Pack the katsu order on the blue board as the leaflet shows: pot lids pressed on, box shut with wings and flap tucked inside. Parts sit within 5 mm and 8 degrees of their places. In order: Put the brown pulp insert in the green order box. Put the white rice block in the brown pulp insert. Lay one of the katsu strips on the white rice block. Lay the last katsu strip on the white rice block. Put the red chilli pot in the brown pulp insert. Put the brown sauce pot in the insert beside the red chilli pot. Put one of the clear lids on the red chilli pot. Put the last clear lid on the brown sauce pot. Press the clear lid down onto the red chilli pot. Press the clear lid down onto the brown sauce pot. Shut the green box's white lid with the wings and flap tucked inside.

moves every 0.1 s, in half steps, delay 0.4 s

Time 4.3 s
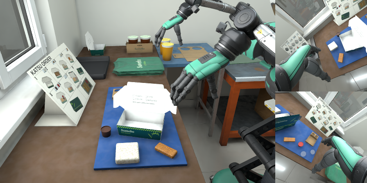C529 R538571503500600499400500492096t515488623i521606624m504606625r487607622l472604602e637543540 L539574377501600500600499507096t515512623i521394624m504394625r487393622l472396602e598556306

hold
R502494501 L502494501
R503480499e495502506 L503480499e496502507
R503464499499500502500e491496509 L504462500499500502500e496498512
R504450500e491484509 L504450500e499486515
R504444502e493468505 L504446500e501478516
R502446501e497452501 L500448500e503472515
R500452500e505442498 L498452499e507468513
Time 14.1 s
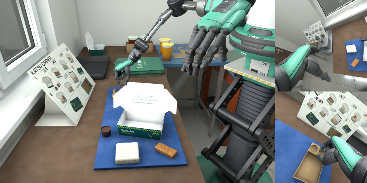C529 R477622495501599483400500496000t516537621i517556622m506543573r490540565l479539558e554533558 L539543363500600500586499551096t515512623i521394624m504394625r487393622l472396602e620541336

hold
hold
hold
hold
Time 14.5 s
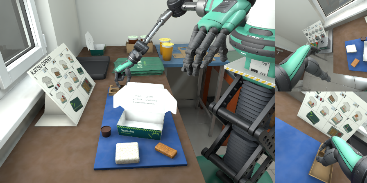C529 R477623495501599483400500496012t515527624i516566625m506543574r490540566l479539559e553533557 L539543363500600500586499551096t515512623i521394624m504394625r487393622l472396602e620540336

hold
R494494515
R485488533
R478494547500502500500
R475504552
R478508543
R485504528
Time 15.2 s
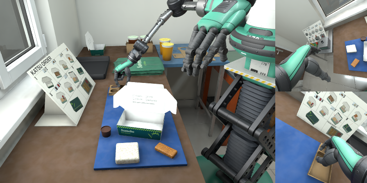C529 R476622497501599483400500496014t515526624i516567625m506543574r490540566l479539559e554533557 L539543363500600500586499551096t515512623i521394624m504394625r487393622l472396602e620541336

R494502512
hold
hold
hold
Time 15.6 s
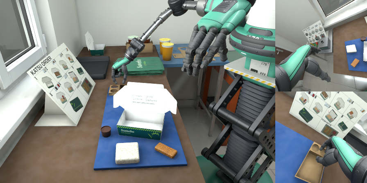C529 R471623506501598483400500497014t515526624i516567625m506543574r490540566l479539559e555532558 L539543363500600500586499551096t515512623i521394624m504394625r487393622l472396602e620541336

hold
R500498500
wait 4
R499518502
R497534501
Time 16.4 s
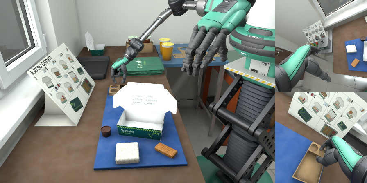C529 R471623507501599483400500497014t515526624i516567625m506543574r490540566l479539559e555532558 L539543363500600500586499551096t515512623i521394624m504394625r487393622l472396602e620540336

R497538501
R500530500
R502516501
hold
hold
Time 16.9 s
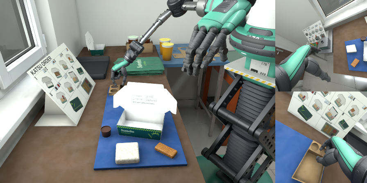C529 R471627507501599483400500497014t515526624i516567625m506543574r490540566l479539559e554533557 L539543363500600500586499551096t515512623i521394624m504394625r487393622l472396602e620540336

Rt500504500i500499500
Rt500506500i500496500
hold
Rt500505500i500496500
Rt500504500i500496500
